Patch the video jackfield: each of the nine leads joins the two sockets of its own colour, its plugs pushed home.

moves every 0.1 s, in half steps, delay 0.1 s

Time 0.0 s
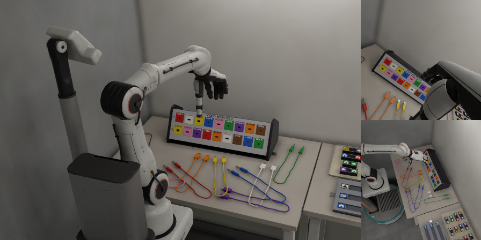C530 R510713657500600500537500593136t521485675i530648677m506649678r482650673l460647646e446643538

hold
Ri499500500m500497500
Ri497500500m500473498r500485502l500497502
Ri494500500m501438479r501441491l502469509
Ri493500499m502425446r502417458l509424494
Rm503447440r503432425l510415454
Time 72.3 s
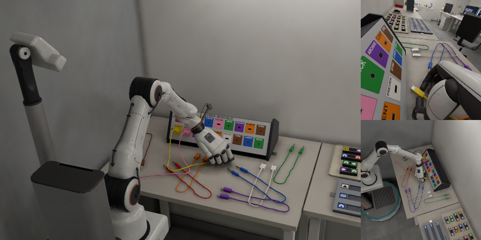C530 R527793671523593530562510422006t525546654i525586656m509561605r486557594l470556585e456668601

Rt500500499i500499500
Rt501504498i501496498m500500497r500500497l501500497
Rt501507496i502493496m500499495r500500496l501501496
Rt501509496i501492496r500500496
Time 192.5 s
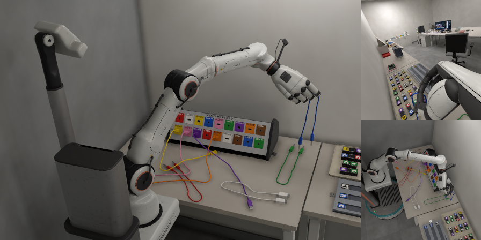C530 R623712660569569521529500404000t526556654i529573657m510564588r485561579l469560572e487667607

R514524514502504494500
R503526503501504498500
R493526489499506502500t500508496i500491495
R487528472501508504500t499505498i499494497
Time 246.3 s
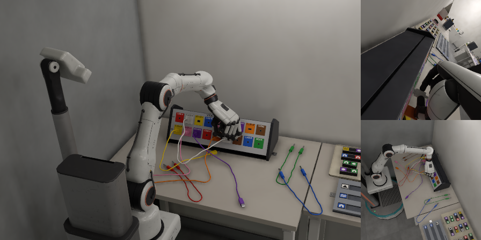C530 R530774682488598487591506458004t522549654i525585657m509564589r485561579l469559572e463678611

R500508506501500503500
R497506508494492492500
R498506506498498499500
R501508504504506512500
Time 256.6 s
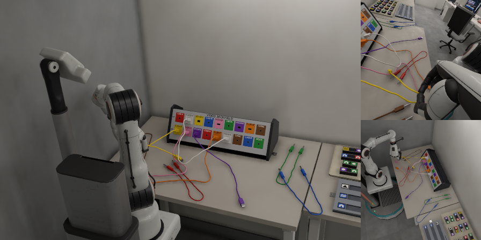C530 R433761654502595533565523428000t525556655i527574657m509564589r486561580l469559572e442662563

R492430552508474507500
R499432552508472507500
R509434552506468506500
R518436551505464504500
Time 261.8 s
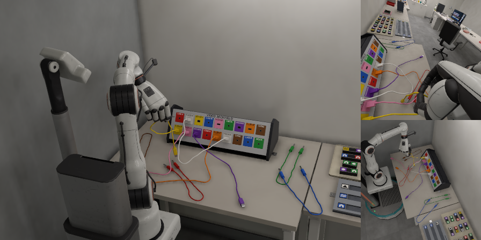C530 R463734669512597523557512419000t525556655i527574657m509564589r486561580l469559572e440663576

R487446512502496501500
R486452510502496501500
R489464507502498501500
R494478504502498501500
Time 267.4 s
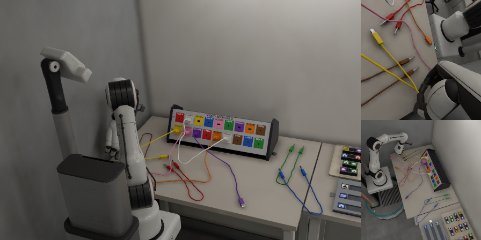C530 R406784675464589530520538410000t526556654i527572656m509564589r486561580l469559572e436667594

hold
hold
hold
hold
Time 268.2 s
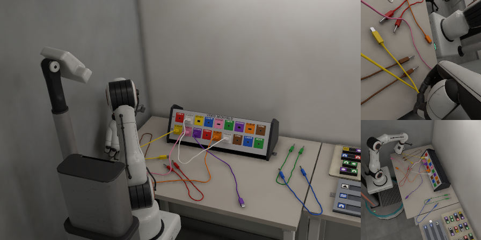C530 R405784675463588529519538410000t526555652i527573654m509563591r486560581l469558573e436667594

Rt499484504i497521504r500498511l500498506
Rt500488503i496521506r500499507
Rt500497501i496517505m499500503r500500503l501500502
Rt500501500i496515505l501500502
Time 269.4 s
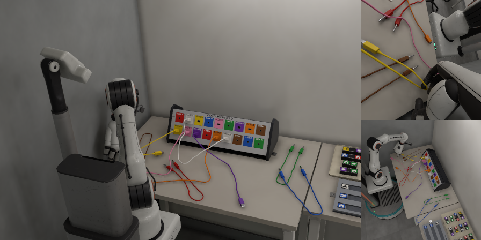C530 R404785675462588529520538410016t524541654i524594655m509562606r486557594l469556585e435667594

R490500492i496509506
R492498493
R493494491i496509505
R495488490
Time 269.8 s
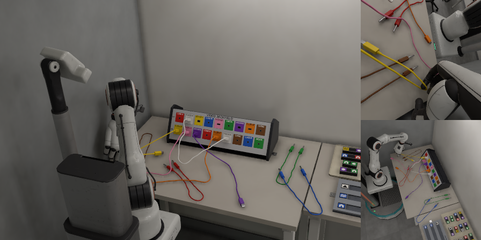C530 R404784675462588529520538410016t524541654i524594657m509562606r486557594l469556585e436667594

R498482487i497508504
R504472482
R511464481i497507503
R518456479i497506502
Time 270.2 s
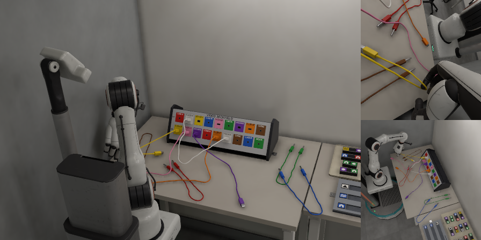C530 R406778672462588529519538410017t524541654i523596659m509562606r486557594l469556585e437665589

R521454476497502501500i498504501
R521456478i498501500
R521464482i499499499
R517474487i499497498
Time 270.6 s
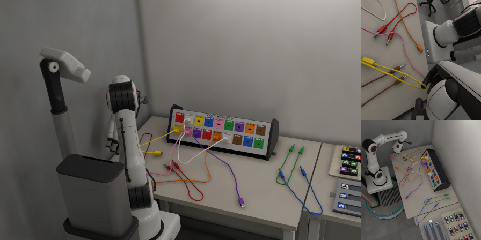C530 R410770668462588529519538409019t524541654i523599660m509562606r486557594l469556585e438664584

R509484493i501495497
R505492498i501495497
hold
Ri500498499
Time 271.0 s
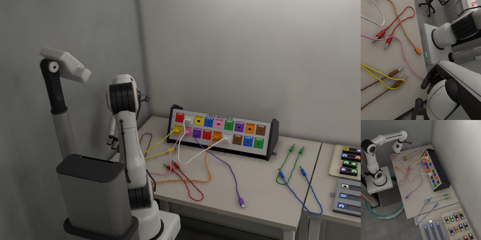C530 R412767667462588529518537409016t524541654i524594657m509562606r486557594l469556585e439663581

hold
hold
Ri500499500
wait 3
B493500500
B480500500
B464499500
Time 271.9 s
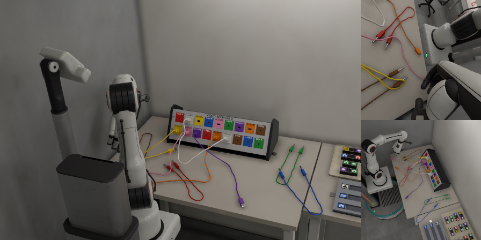C530 R411767666462588528518537409015t524541654i524593657m509562605r486557594l469556585e438663578

B454499500
B453499500
B461499500
B475499500
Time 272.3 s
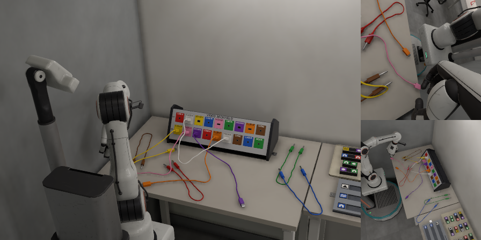C530 R405767649462588528518537409015t524541654i524593657m509562605r486557594l469556585e432663563

B491499500
hold
hold
hold
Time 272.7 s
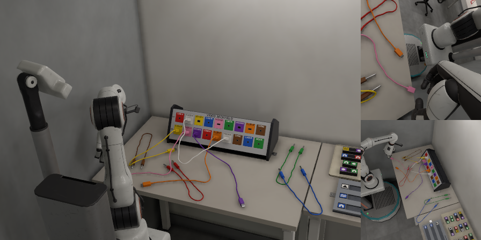C530 R403767643462588529518538409015t524541654i524593657m509562605r486557594l469556585e430663557

hold
R510498497503492499500i500499500
R522496499508482496500t500501500l501500500
R539494499513468492500t501504499i501495498m500500497r500500498l501500498
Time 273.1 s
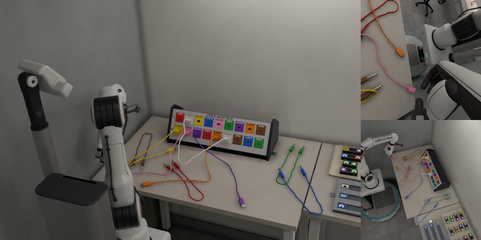C530 R404767644462588528521538410015t524541654i524593657m509562605r486557594l469556585e430663557

R556494498517454489500t500501500i500498499m500500499r500499500l501500500
R573496498518442485500t501504499i501495499m500500498r500500498l500500498
R585496500519434481500t500499500i500500501m500500502r500500501l500500501
R595498502519430477500t500503499i500496499m500500499r500501498l500500498
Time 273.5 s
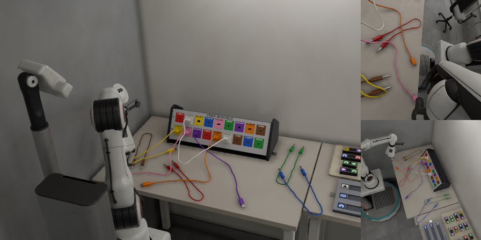C530 R415766644459588526551545427011t525543654i525590656m509562603r486557593l470556584e432662551

R599500501517430476500t499498501i499501501m500500502r500500501l500500501
R606504499517430476500
R611508499515432476500t500498501
R614514500515436476500
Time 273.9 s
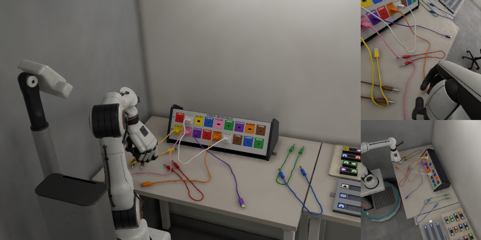C530 R440767644462591515588541478012t524543654i524590657m509561605r486557593l470556584e432662538

R621520498514438477500
R618528497516444480500
R611538497519450481500
R595544495520460486500
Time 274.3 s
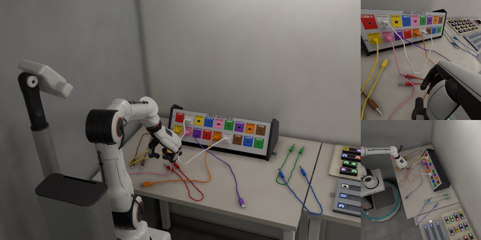C530 R463771644468594508593530520012t524543655i524591657m509561605r486557593l470556584e431662534

R572544495520470490500
R546536495515482493500
R527524495511492493500
R512512496508498496500
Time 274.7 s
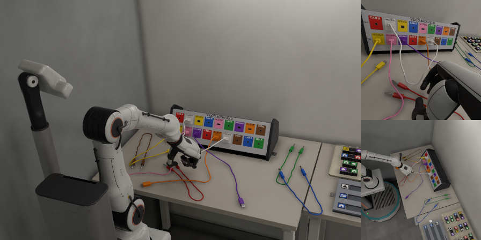C530 R479781644471595512586520547012t524543655i524591657m509561605r486557593l470556584e430662537

hold
hold
hold
hold
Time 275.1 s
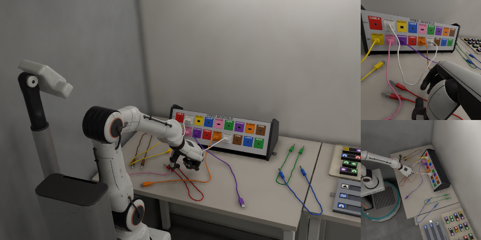C530 R481782643472595515586517548012t524543655i524591657m509561605r486557593l470556584e430662537

R502500501
R501500503
hold
hold
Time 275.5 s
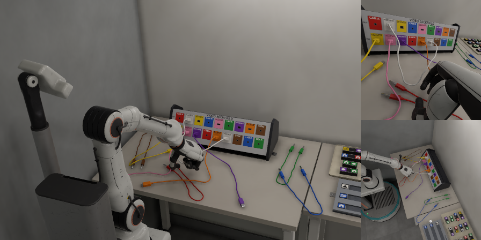C530 R481782644472595515586517548012t524543655i524591657m509561605r486557593l470556584e430662537

hold
R499496504500502500500
R497494509500504500500
R496500511498504499500
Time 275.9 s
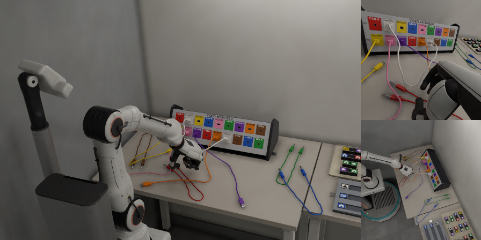C530 R480782645473595516586517547012t524543655i524591657m509561605r486557593l470556584e430662537

R495512513498504499500
R496528511500504500500
R497538508
R495538509
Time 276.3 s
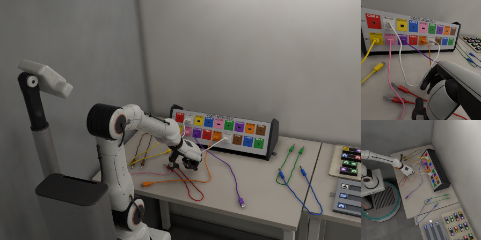C530 R480787647473595516588518544012t524543655i524591657m509561605r486557593l470556584e433662542

R493528514501502498500
R489518519
R487510525
R487506525
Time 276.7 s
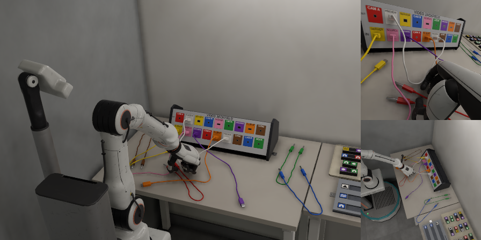C530 R478792651474595516588517544012t524543655i524591657m509561605r486557593l470556584e435662547

R489504526
R488506523
R490506518i500501500
R491504514
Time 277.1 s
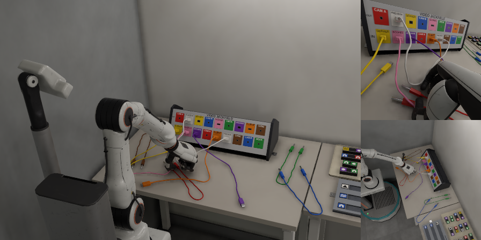C530 R475792657474595516589516544011t524543654i525590656m509561605r486557593l470556584e436663552

R495504509
hold
R498504499i499502502
hold
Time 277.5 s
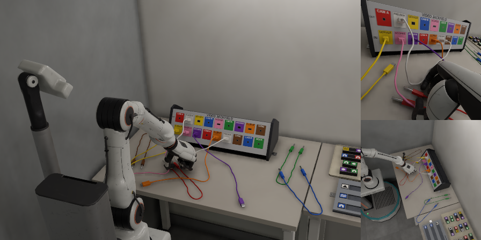C530 R474793658474595516588516544012t524543654i525590655m509561605r486557593l470556584e436663553

hold
Rt500499501
Rt500502500i500499501
Rt500505500i500496501
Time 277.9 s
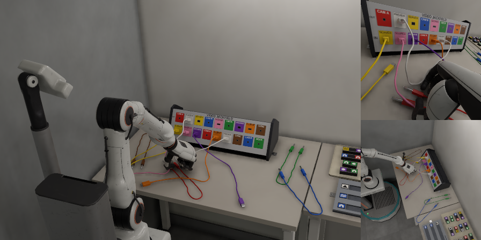C530 R474792658474595516589516544012t524543655i525590656m509561605r486557593l470556584e436663553

hold
Ri500495500
Rt500502500i500495500
Rt500502500
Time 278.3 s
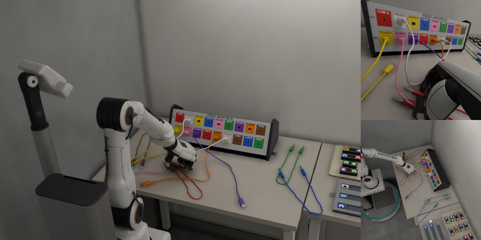C530 R474793658474595516588516544005t524547654i525585656m509561605r486557593l470556584e436663553

Rt500503500i500496500
Rt500503500i500496500
Rt500504500i500496501
Rt500500499i500499500
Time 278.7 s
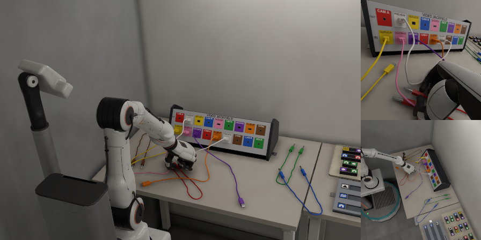C530 R474793658474595516588516544000t524550655i526581656m509561605r486557593l470556584e437663553

Rt501504498i501497498m500500498r500500498l501500498
Ri501496498m500500496r500501496l501500497
Rm500500496l500500496
Rt500505499i500496499m500500496r500501496l500501497
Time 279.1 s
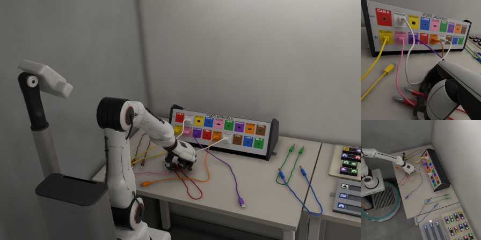C530 R474793658474595516588517544000t524551654i526580656m509562602r486558590l470556582e437663553

Rt500505498i500495498m500500496r499501497l500501497
R501500496t501506498i501495498m500500496r499501497l500501497
R504498489i501494498m500501496r500501497
R509496480t501507497m500501497r500501497l501501498
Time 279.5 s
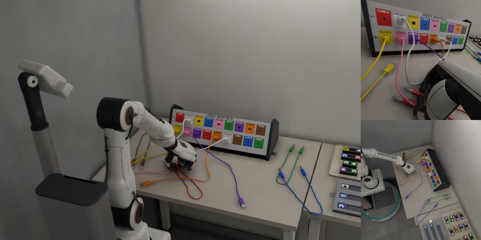C530 R474793658474595516588517544000t525551655i526580656m509562597r486559586l469557578e437663553

R517494464t501508497i501493497m500501497r500501497l501501498
R524492449m500501497r500501497l500501497
R529490440t500507497i501494497m500501496r500501497l500501497
R529488442t500508497i501493497r499501497
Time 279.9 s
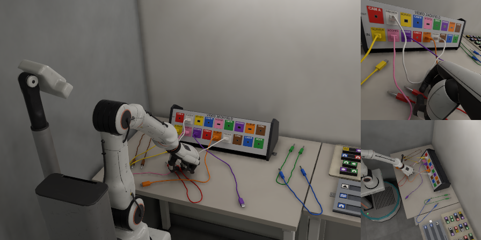C530 R479791648474595516588517544000t525552655i526579656m509564592r486560582l469559574e434662545

R522474455t501509496i502492496m500500497r499501497l500501498
R515458469t501510495i502491495
R508452484t501511495i502490495
R502458494
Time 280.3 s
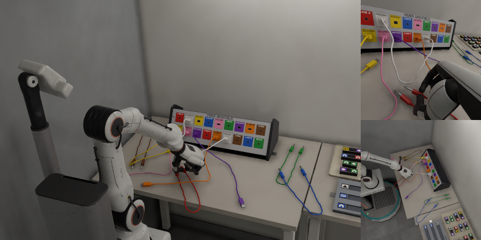C530 R483784640474595517588516544000t525552655i526579656m509564589r485561580l468560572e429662536

R500472500
Rt500509496i501491496
Rt500508496i501492496r500501499
Rt500505498i501495498m500501499
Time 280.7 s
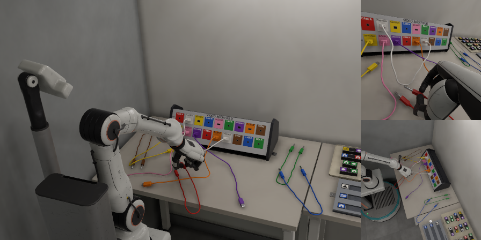C530 R483780640474595516588517544000t525552655i526579657m509563589r485561580l468560572e428663534

hold
R502498501t500506497i501494497m500500501r500500501
R502492505494500500500t501510495i502490495m500499502l501499501
R504482512488500498500t501513493i502488493
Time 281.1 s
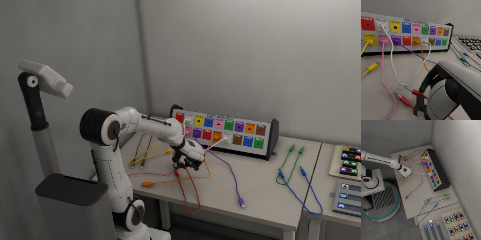C530 R483780640474595515588517544000t524552655i526579657m509564589r486561580l468560572e428662534

R512466527479502493500t502514492i503486492l501500500
R520452545472508488500t502517491i503484491m500501499r500500499
R528440565469518485500t502518490i503483490
R536436578467528484500t502519490
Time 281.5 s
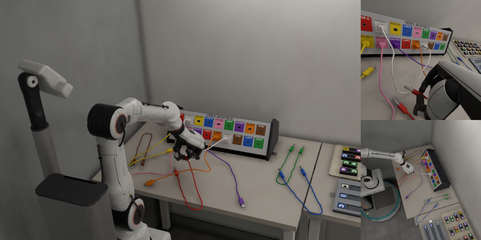C530 R487770649482598498593518534000t525552655i527579657m509564589r486561580l469559573e434662546

R539444582470536483500i503482489m500499501r500500501l501499501
R537460576476540483500t502520489m500499502
R532474571480544484500t504520489i500482488m500499502
R528490559482546485500t504521488i504481487r500500501l500500501
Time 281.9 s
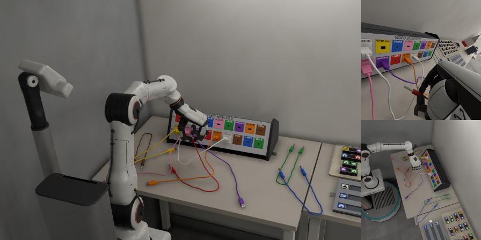C530 R496760665490598484600510501000t523552655i526579657m509563591r486561581l469559573e442668574

R524502551484546486500t505522488
R521514541485544488500i505480487
R517522531488538492500
R512522521491526495500t504523487i504479486r499500499
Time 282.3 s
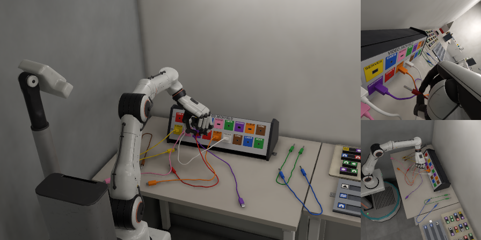C530 R500762674493597477596500471000t524552655i526579657m509563591r486560582l469559574e445679592

R506516513497512497500
Rt505524486i505478485m500500499l501500499
R500502500500502500500i505479486
R501500498t504520489i504482488m500501497r500501498l500501498
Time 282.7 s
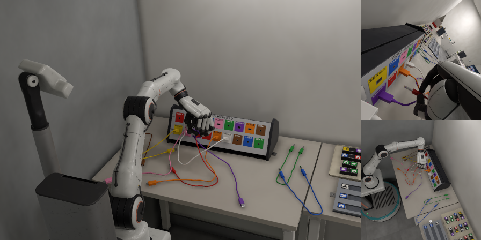C530 R501765676492597475592498462000t524552655i526579657m509563591r485560581l469559574e448687601

Rt504516492i503486492m500501497r500501497l500501498
Rt503513493i502488493m500501498r500502497
Rr500501499
R501496498
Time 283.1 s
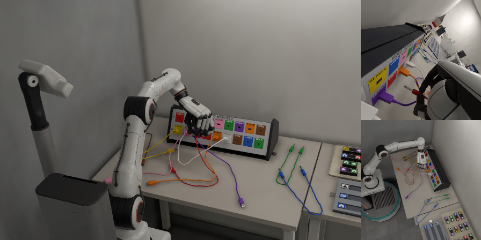C530 R501765676492596475592498462000t524552655i526579657m509564588r486562578l468560571e448687601

R501496496
hold
hold
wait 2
R507504511499498504500
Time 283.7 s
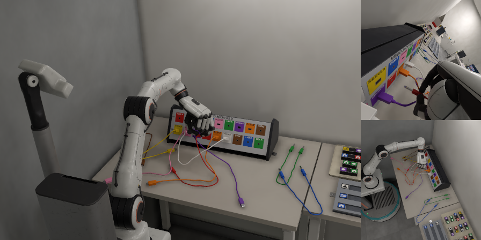C530 R501765676492596475592498462000t524552655i526579657m509564588r486562579l468560571e448687601

R513512524498498506500
R517516531497498508500
R513514528499498508500t504514492i503487492m500500501l501500501
R509508516t504517491i504485490
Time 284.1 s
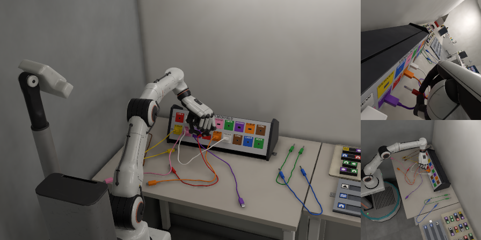C530 R503767681489596473593500463000t524552655i526579657m509564588r486562579l468560571e450692606

Ri503485491
Rt502514493i499487492
Rt502513494i497488493
Ri502489493
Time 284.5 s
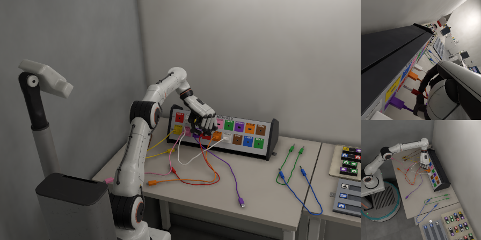C530 R504768683487595473593502464000t525552655i526579657m509564589r486562579l469560572e451695608

hold
hold
R504500501
R505502504
